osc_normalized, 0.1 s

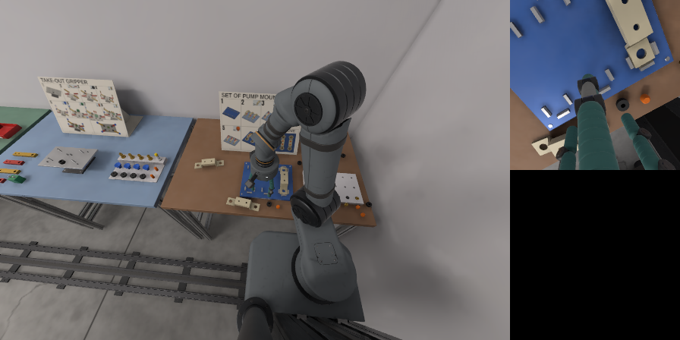R 366 170 929, 1 -1 -100, 20 -98 1, 73. Base. Head 5 56. Camera 11 174 1587, 56 5 -83, 9 -100 0

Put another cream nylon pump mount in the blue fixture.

[-0.080, 0.107, -0.029, -0.002, 0.002, 0.051, -0.14, 0.000, 0.000, 0.000, 0.000, 0.000]
